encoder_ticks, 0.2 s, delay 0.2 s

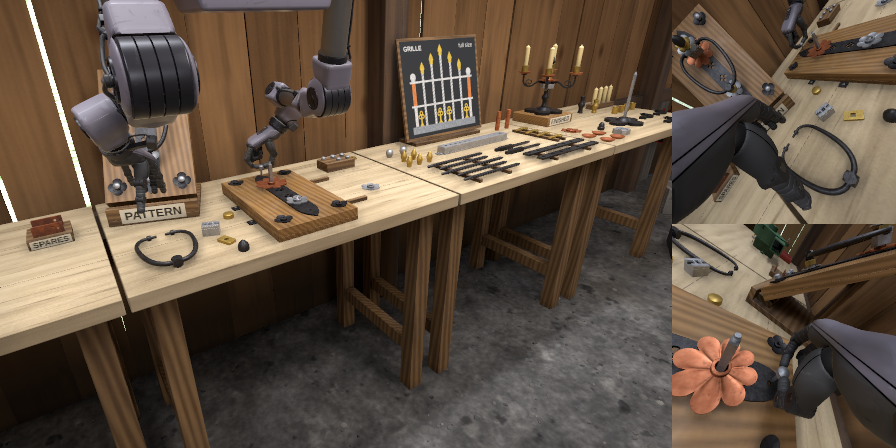R joints 9 1 81 43 -81 -79, 444 -152 892, 1 10 -99, 25 96 10, 5, tips 14 31 108, 22 57 109, 5 45 63, -12 42 56, -28 40 51. L joints -55 1 137 22 -51 -37, 160 220 974, 0 0 -100, -88 48 0, 96, tips 15 12 123, 26 -105 124, 5 -106 125, -16 -106 122, -40 -102 103. Torso joints 663. Base. Camera -821 331 1323, 77 -47 -43, -53 -85 -3
2149,2059,2965,2537,1130,1151,5,14,31,108,22,57,109,5,45,63,-12,42,56,-28,40,51,1424,2056,3608,2297,1472,1625,96,15,12,123,26,-105,124,5,-106,125,-16,-106,122,-40,-102,103,663,0,0,2048

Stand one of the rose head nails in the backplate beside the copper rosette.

2151,2058,2956,2538,1135,1146,0,19,46,102,21,44,101,5,45,63,-12,43,56,-28,40,50,1424,2057,3608,2298,1472,1626,96,15,12,123,26,-105,124,5,-106,125,-16,-106,122,-40,-102,103,663,0,0,2048
